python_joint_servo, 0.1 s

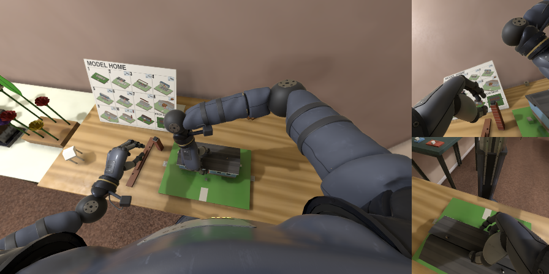R joints 72 8 -103 93 -87 93 117, 344 -43 905, 19 -53 -82, -89 26 -37, 36, tips 16 12 124, 15 82 126, 6 45 63, -10 43 56, -22 42 51. L joints -19 66 -38 128 -76 -37 135, 398 202 951, 61 -42 -67, -74 0 -67, 15, tips 15 -32 125, 24 -62 126, 6 -62 126, -10 -40 66, -21 -39 59. Torso joints 783. Base. Camera 117 -8 1479, 51 -6 -86, -12 -99 0
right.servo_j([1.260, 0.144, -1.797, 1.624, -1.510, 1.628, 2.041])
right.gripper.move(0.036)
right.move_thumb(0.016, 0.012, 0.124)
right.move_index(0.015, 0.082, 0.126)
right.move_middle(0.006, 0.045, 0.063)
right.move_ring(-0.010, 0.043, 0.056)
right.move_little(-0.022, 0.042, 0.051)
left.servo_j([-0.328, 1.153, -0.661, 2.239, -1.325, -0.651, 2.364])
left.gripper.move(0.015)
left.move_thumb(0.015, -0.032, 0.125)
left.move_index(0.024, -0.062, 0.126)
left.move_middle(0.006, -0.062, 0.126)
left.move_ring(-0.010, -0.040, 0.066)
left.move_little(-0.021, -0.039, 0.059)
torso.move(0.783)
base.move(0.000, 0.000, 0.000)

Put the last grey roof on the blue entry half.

right.servo_j([1.250, 0.141, -1.805, 1.610, -1.519, 1.622, 2.024])
right.gripper.move(0.022)
right.move_thumb(0.017, 0.030, 0.122)
right.move_index(0.017, 0.064, 0.123)
right.move_ring(-0.010, 0.042, 0.056)
left.move_thumb(0.015, -0.031, 0.124)
left.move_middle(0.006, -0.063, 0.126)
left.move_little(-0.022, -0.039, 0.059)
